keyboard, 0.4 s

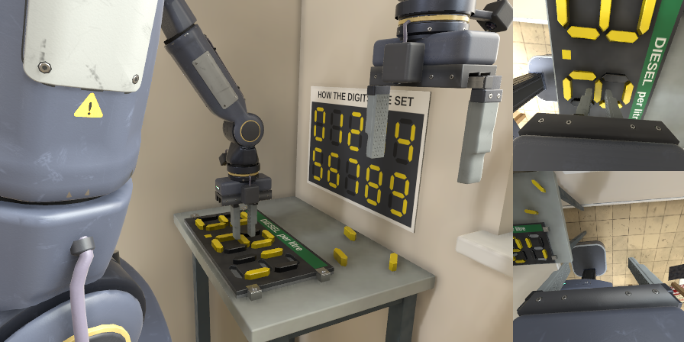R 170 82 382, 0 100 0, 44 0 -90, 110. L -26 326 741, 0 100 0, 91 0 41, 24. Base. Camera 360, 0 25 97, 100 0 0

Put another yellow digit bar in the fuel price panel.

L> d72 r18 w18 i2 e4 l3
